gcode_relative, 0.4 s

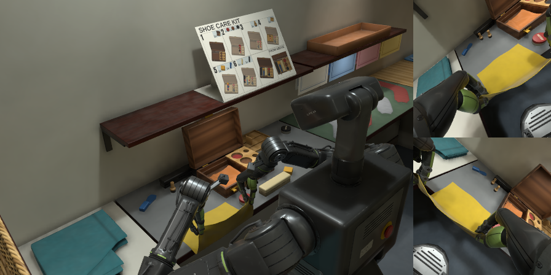R 383 -57 108, -18 7 -98, 97 17 -17, 0, tips 16 40 125, 24 50 126, 8 49 127, -10 43 56, -22 42 51. L 390 157 108, -19 -10 -98, -98 8 18, 0, tips 15 -38 124, 24 -49 125, 4 -46 124, -10 -43 56, -22 -42 51. Base. Camera -331 658 913, 69 -54 -48, -64 -77 -6

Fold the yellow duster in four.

T1 G91 G1 X46.2 Y0.0 Z-8.8 A-0.6 B3.1 C0.0 S0.0
T2 G91 G1 X44.2 Y-0.5 Z-8.2 A0.3 B2.8 C0.0 S0.0
